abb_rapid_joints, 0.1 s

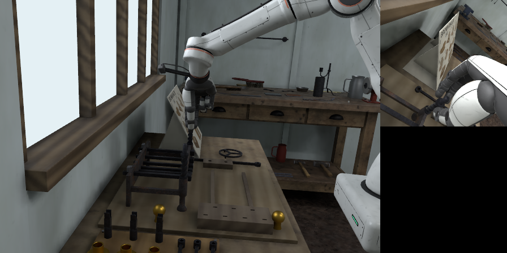R joints 12 25 93 -63 67 76, 648 -258 183, -1 -3 -100, 11 -99 2, 19, tips 21 46 176, 34 88 178, 9 86 178, -14 61 80, -31 60 72. Torso joints 511. Base. Camera 476 891 481, 15 -96 -26, -98 -16 5
MoveAbsJ [12.4,25.5,93.1,-63.1,67.0,76.4], vmax, fine, tool0;
g_MoveTo 19.1;
Set_thumb [20.9,46.5,176.4];
Set_index [33.9,88.1,178.1];
Set_middle [9.1,85.5,178.3];
Set_ring [-14.1,60.8,79.6];
Set_little [-31.0,59.6,72.0];
Set_torso [511.0];
Set_base [0.0,0.0,0.0];

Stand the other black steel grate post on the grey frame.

g_MoveTo 32.9;
Set_thumb [21.0,39.7,176.4];
Set_index [33.9,94.4,178.2];
Set_middle [9.1,94.3,178.3];
Set_ring [-14.1,57.8,86.5];
Set_little [-30.4,56.9,78.4];
Set_base [-0.1,0.0,0.0];
